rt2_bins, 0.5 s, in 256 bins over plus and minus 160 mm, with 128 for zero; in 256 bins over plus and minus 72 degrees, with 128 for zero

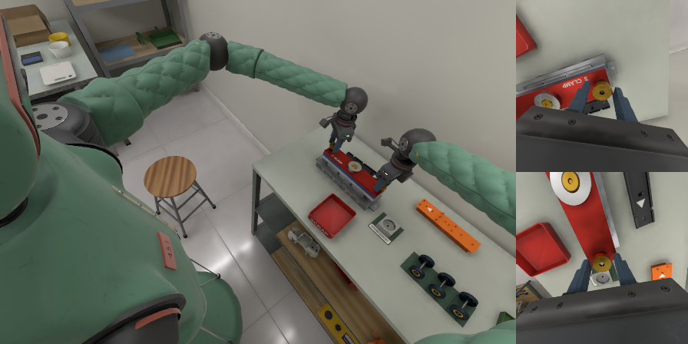R 840 -141 121, 0 -1 -100, 99 -11 0, 42. L 840 91 120, 0 0 -100, 52 85 0, 42. Base. Camera 205 -231 788, 37 46 -81, 81 -58 3

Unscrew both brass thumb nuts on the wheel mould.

0 128 128 128 128 128 179 214 128 128 128 128 128 179 213 128 128 128
